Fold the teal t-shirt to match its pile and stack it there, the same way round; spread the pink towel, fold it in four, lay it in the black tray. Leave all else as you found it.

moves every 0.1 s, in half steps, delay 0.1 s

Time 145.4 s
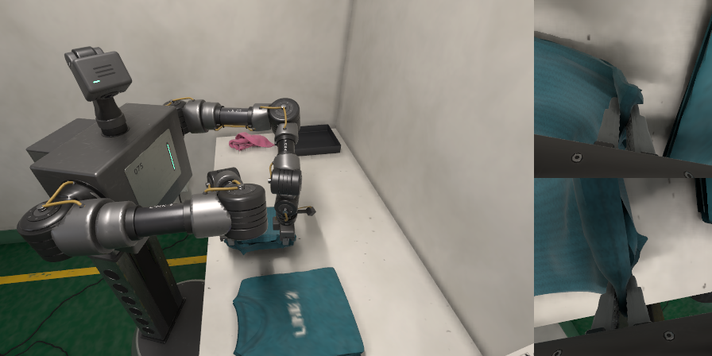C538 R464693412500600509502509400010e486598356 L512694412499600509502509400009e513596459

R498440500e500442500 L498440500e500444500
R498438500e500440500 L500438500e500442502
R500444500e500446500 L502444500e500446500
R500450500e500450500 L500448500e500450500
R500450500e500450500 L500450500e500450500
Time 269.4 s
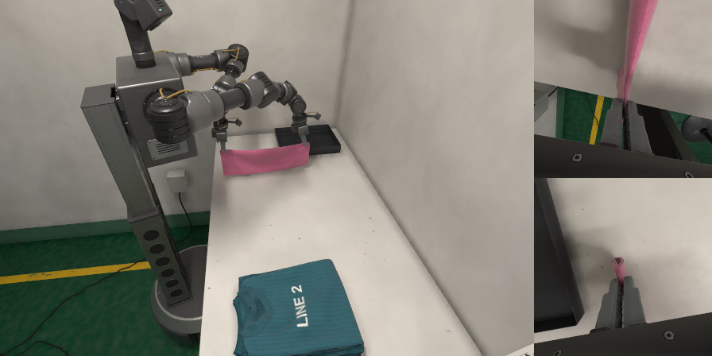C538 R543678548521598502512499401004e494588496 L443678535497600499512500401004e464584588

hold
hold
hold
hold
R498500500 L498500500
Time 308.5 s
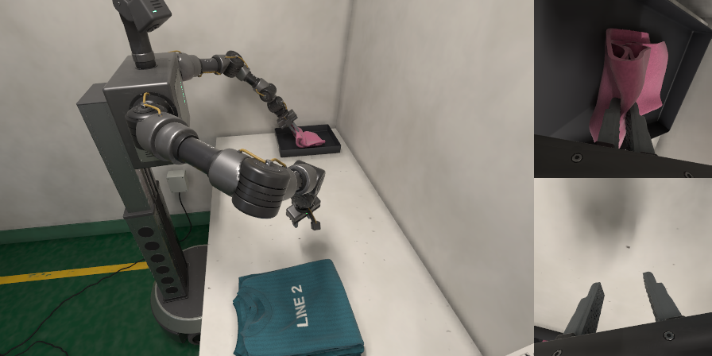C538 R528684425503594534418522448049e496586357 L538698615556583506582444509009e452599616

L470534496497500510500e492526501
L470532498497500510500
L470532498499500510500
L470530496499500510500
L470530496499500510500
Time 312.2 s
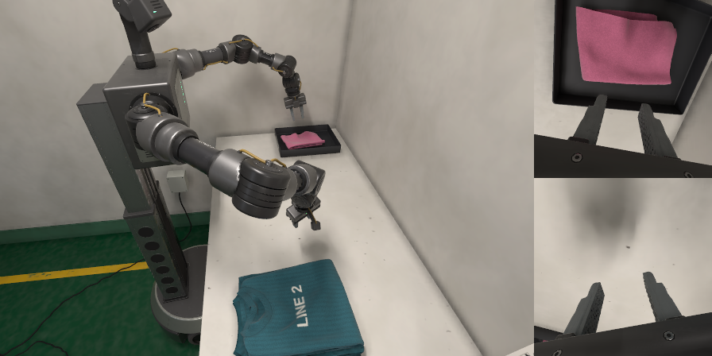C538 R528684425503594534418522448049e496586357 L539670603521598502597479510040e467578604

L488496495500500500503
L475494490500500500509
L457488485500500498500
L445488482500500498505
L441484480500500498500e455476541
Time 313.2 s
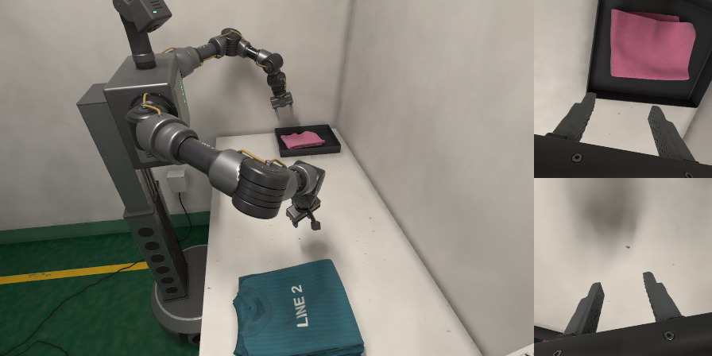C538 R528684425503594534418522448049e496586357 L519665596524597502597476511066e450572619

L441486480
L441486478500500498506
L441486478
L443486478500500500503e469486518
L451488483500500500500e477488512
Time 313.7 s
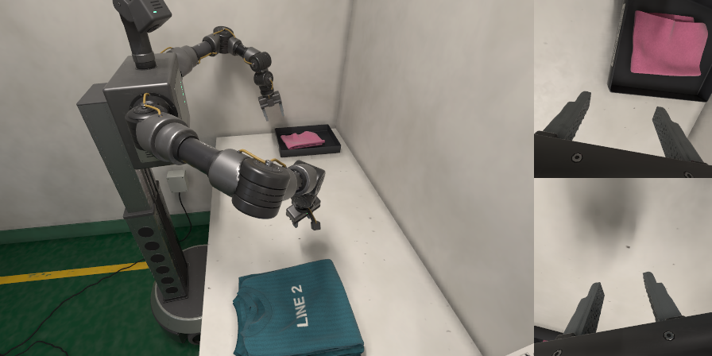C538 R528684425503594534418522448049e496586357 L504661591526597503596474511080e442570624

L463492487e483494509
L480496493e490498505
Le496498502
hold
hold
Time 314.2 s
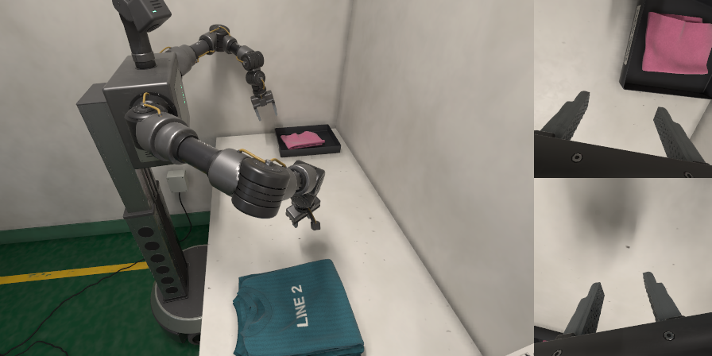C538 R528684425503594534418522448049e496586357 L498660589526597503596474511080e439569626

hold
hold
R500498500
Re498504498 Le498502500
L500498500
Re496510496 Le494510502
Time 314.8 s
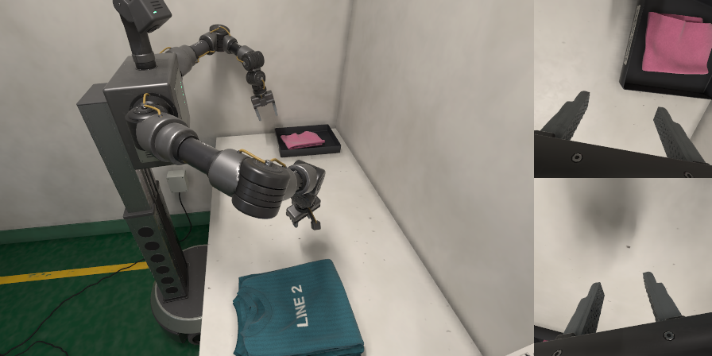C538 R528684425503594534418522448049e496587357 L498660589525597503596474511080e439569625

Re496510494 Le492512501
Re494516494 Le492516501
Re494514494 Le492514499
Re494516494 Le492514499
Re494520494 Le492518499
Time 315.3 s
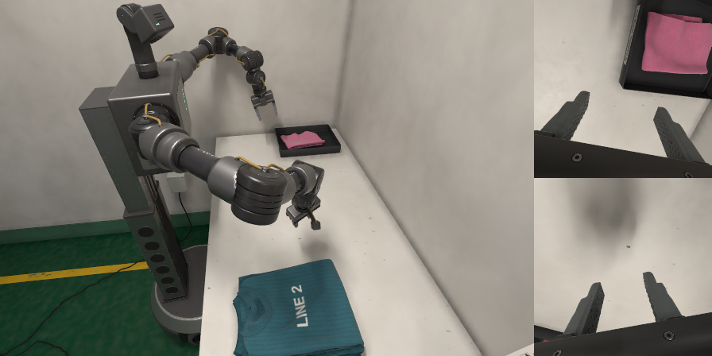C538 R528684425503594534418522448049e495590355 L498660589526597503596474511080e438573625

Re494520494 Le492518499
Re494522494 Le492520499
Re494522494 Le492522499
R500498500e494520496 Le492520497
Re494520496 Le492520497
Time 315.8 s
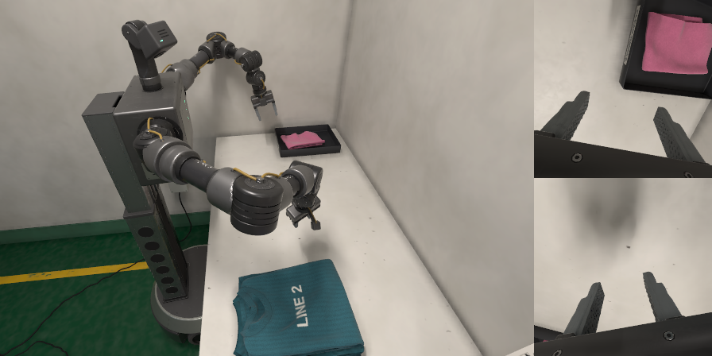C538 R528684425503594534418522448049e493596354 L498659589526597503596474511080e436578625

Re494522496 Le492520497
Re494522496 Le492520497
Re494522498 Le492520495
Re494522498 Le492522495
Re494524498 Le492522495
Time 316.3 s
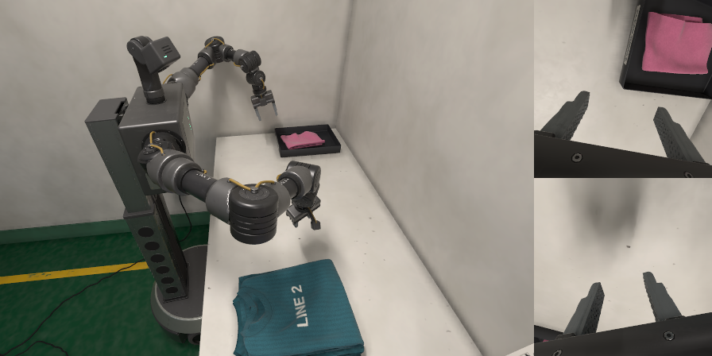C538 R528684425503594534418522448049e491601353 L498659589526597503596474511080e434583624

R500500500e494522498 L500500500e492522495
Re494522498 Le492522495
Re496518500 Le494518496
Re498514500 Le496512496
R500502500e498510500 Le496508498
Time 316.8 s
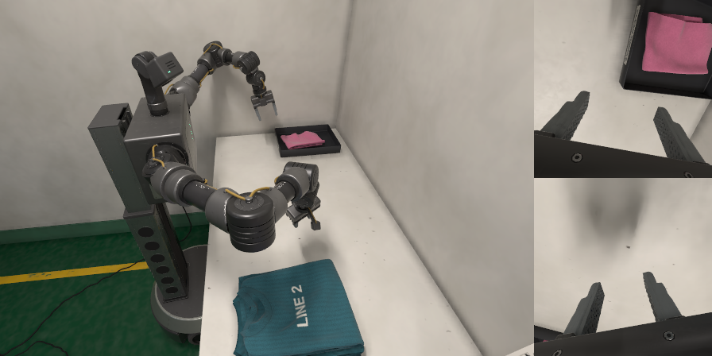C538 R528683425503594534418522448049e490606352 L498659589526597503596474511080e432588623

Re498506500 L500502500
hold
hold
hold
hold
L502504502502502500500
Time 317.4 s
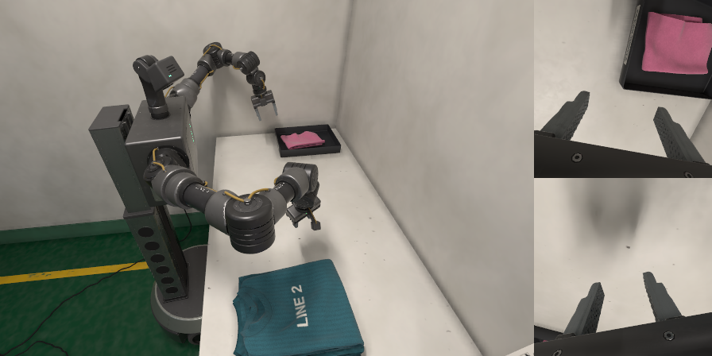C538 R528684425503594534418522448049e490607352 L498659589526597503596474511080e432589623

L508506503504506500500e504492494
L514508505506510500500e511488489
L520508507510514503497e517482483
L528512508512518503500e526480476
L533516510516522503500e532476470
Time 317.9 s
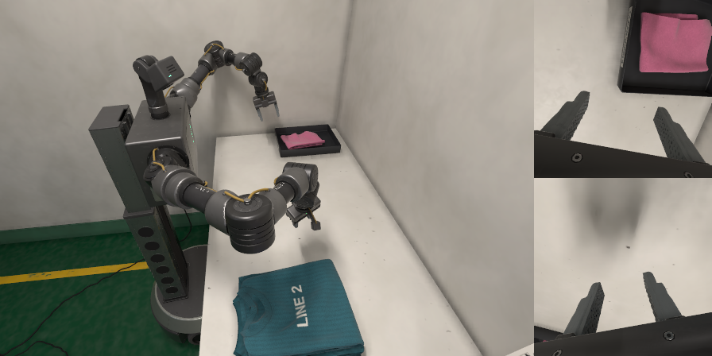C538 R528684425503594534418522448049e490607352 L502662590524597506597476500077e435586619

L537518513516524503500e536484470
L537518513518526503500
L539518515518526503500
L539518515518526503500
L539518513518526503497
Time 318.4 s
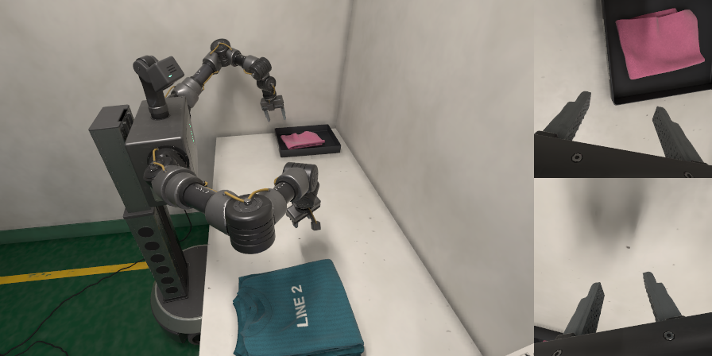C538 R528684425503594534418522448049e490607352 L511666593524596515595481476077e445584613

L539518513518526503500
L539516513518526503500
L539518513518526503500
L539518515518526503500
L539518515518526503500
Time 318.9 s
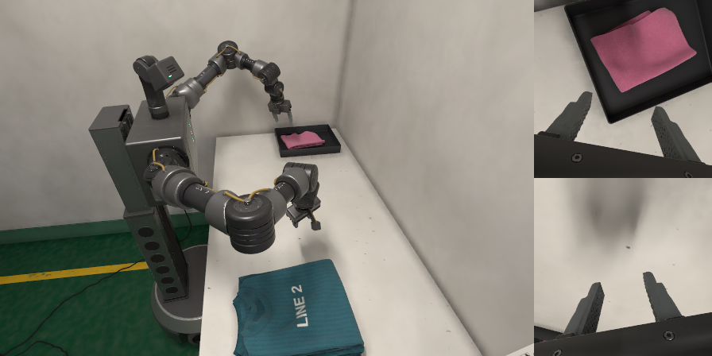C538 R528684425503594534418522448049e490607352 L521671597525594524587489452074e453586607

L539516513518526503497
L539516513518526503500
L539518513518526503500
L541516513518526503500e529522482
L541520513518526503500e529534488
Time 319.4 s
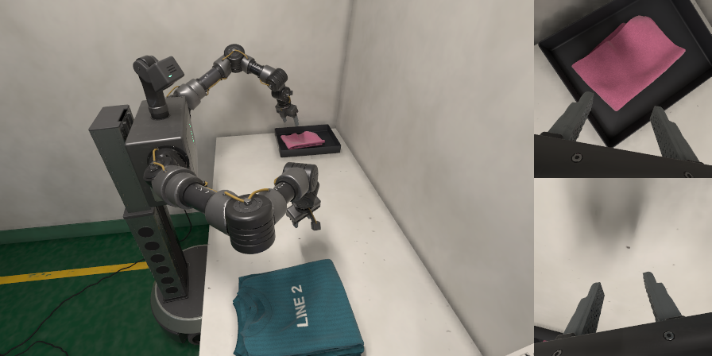C538 R528684425503594534418522448049e490607352 L531675600528590532575501433071e461589601

L545522513516526503500e527540492
L551532516512526503500e527544492
L559538516508528503497e526554494
L563548518506530504500e527560492
L567550519504532504500e529564488
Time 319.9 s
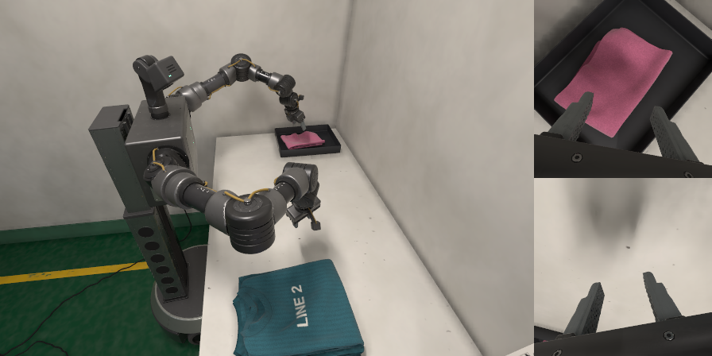C538 R528684425503594534418522448049e490607352 L544683604532588533556510418068e468601598

L569552519504532504500
L569554517502530502500
L567554517502530502500
L565550516502528502497
L557544516502526502500
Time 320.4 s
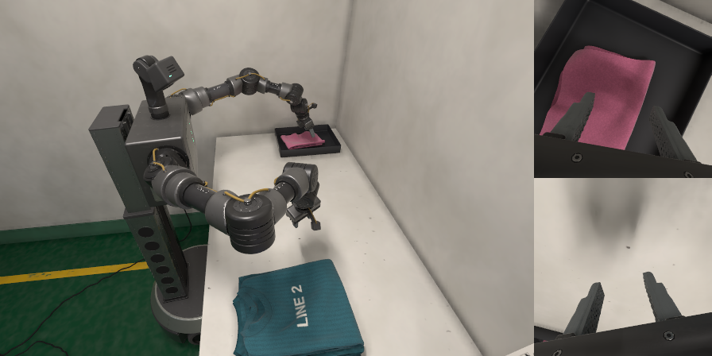C538 R528684425503594534418522448049e490607352 L561696608537589526533514407065e477615590

L547536511502522502500
L536524508502516500500
L524514504502510500500e521546453
L512506503e512528471
Le505512486
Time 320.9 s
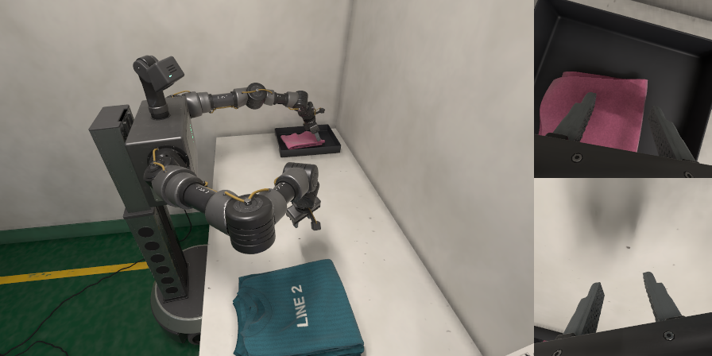C538 R528684425503594534418522448049e490607352 L569702610538590523521515403065e483627577

hold
hold
hold
L500510498500500500503
L502520498498500500505
L502532496
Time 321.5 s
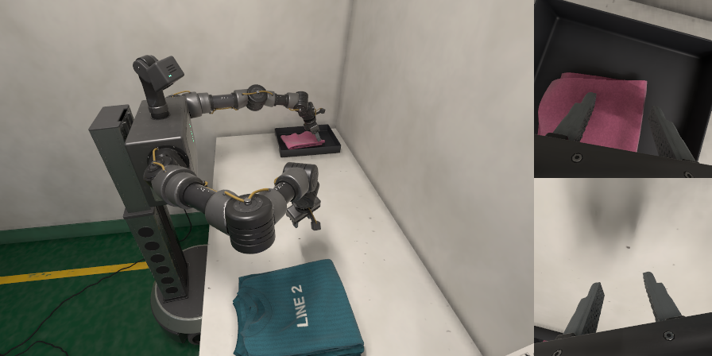C538 R528684425503594534418522448049e490607352 L569703610538590523521515404070e483629576

L502534496
L502534496
L502526498
L502516498
L500504500500500498503
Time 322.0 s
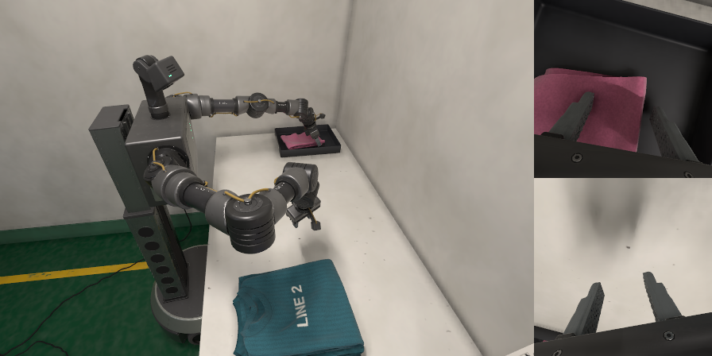C538 R528684425503594534418522448049e490607352 L569711609538590522521515403070e484637572

L500500498
hold
hold
hold
hold
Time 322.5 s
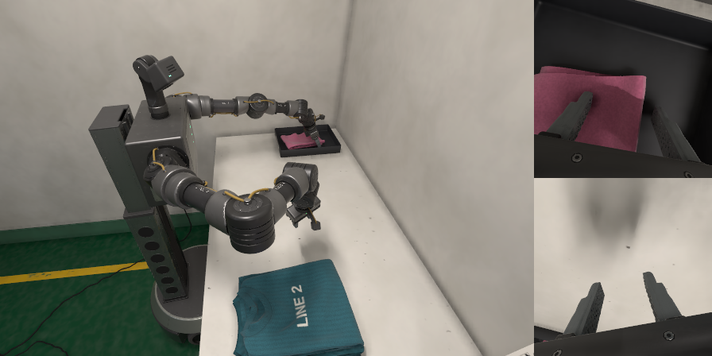C538 R528684425503594534418522448049e490607352 L570711609539589522521515403073e484636572

L500504502
L500510502
L500512500
L500510498
hold
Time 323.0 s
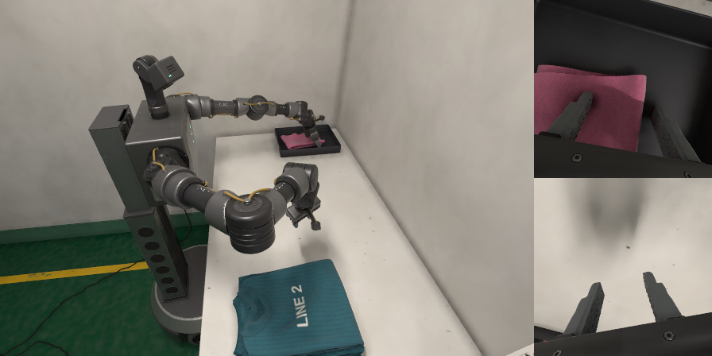C538 R528684425503594534418522448049e490607352 L570713609539589522521515403073e484638571

hold
hold
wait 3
L500504500
L500506502500500500492
L498506504
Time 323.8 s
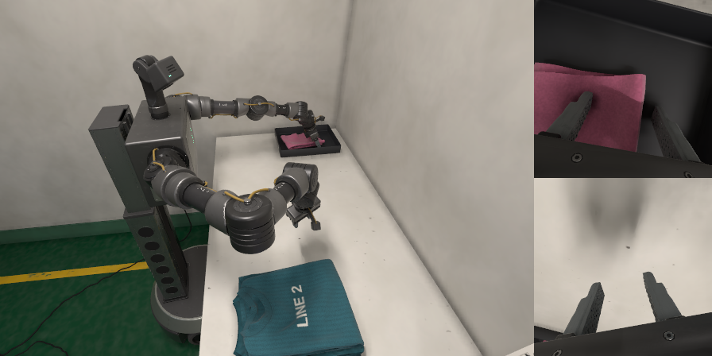C538 R528684425503594534418522448049e490607352 L570713609539589522521515403074e484639571

L498504506502500502484
R500500502 L497504510502500502500
L499504508504500502491
L499504512506500500500
L497504510506500500490e500498504
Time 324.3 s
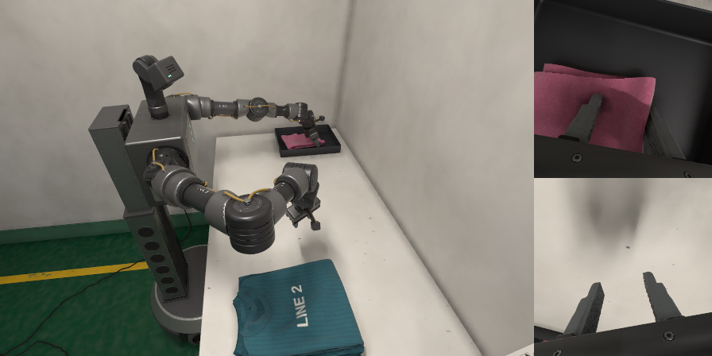C538 R528684425503594534418522448049e490607352 L569713611538589525521518404049e484640570

L497504512506500500490e500496506
L497504510506500502493e498502500
L497504510508500503500
L497504510510500503492
L497504510510500503500
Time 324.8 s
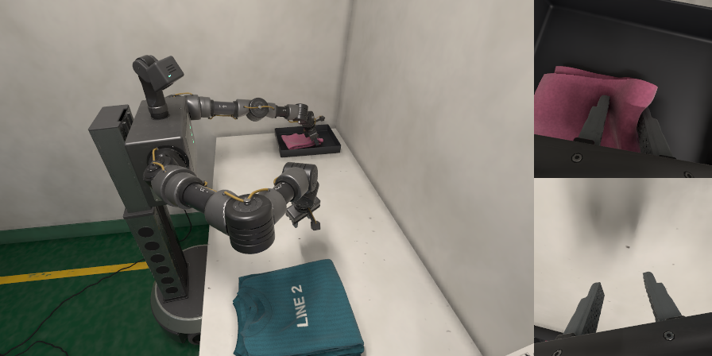C538 R528684425503594534418522448049e490607352 L569713613537588531521525405028e484640569

L497504510508500503493e503512488
L497504510e498514494
L497504510500500500490
L497502510500500500490
L497502510500500500492
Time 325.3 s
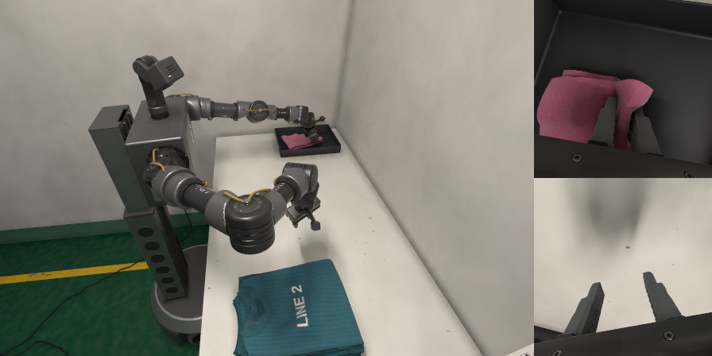C538 R528684425503594534418522448049e490607352 L568713615536587535520529406016e484642568

L497504508
hold
hold
hold
L500502502
hold
